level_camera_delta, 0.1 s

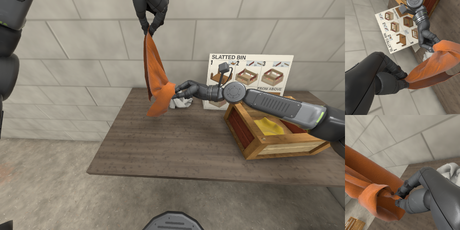R 4 277 397, -93 31 -19, -20 0 98, 0, tips 14 36 126, 23 48 125, 9 51 127, -10 43 56, -22 41 51. L -68 60 397, -26 78 57, -96 -20 -17, 0, tips 15 -43 125, 24 -50 126, 4 -47 125, -10 -43 56, -22 -42 51. Base. Head 3 35. Camera 468, -1 71 71, 100 1 0

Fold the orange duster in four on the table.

R500500500t501499498i501513501m499509498r500498506l500499503 L500500500t502476490i496513495m501509494r500500500l501501501 E501500
